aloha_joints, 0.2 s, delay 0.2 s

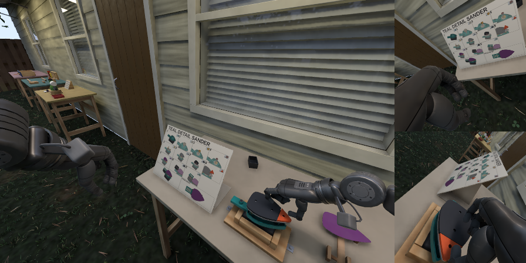R joints 100 80 -106 116 105 -38 -24, 426 -272 151, 10 12 -99, 63 76 16, 28, tips 16 17 107, 16 77 107, 7 44 74, -10 40 66, -21 39 59. L joints 116 68 -81 132 87 -85 56, 370 220 324, 0 0 -100, -98 18 0, 19, tips 15 -30 124, 24 -63 125, 7 -64 125, -10 -41 66, -21 -39 60. Torso joints 288. Base. Camera 104 -2 607, 88 -1 -47, -1 -100 0
[2.029, 1.180, -1.420, 2.312, 1.512, -1.490, 0.979, 0.20, 0.015, -0.030, 0.124, 0.024, -0.063, 0.125, 0.007, -0.064, 0.125, -0.010, -0.041, 0.066, -0.021, -0.039, 0.060, 1.740, 1.396, -1.844, 2.016, 1.836, -0.665, -0.426, 0.29, 0.016, 0.017, 0.107, 0.016, 0.077, 0.107, 0.007, 0.044, 0.074, -0.010, 0.040, 0.066, -0.021, 0.039, 0.059, 0.288, 0.000, 0.000, 0.000]

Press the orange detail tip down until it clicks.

[2.031, 1.179, -1.418, 2.312, 1.515, -1.493, 0.980, 0.20, 0.015, -0.029, 0.124, 0.024, -0.064, 0.126, 0.007, -0.064, 0.125, -0.010, -0.041, 0.066, -0.021, -0.039, 0.059, 1.764, 1.269, -1.820, 1.980, 1.765, -0.687, -0.277, 0.30, 0.016, 0.017, 0.107, 0.016, 0.077, 0.107, 0.007, 0.044, 0.073, -0.010, 0.040, 0.065, -0.021, 0.039, 0.059, 0.288, 0.000, 0.000, 0.000]
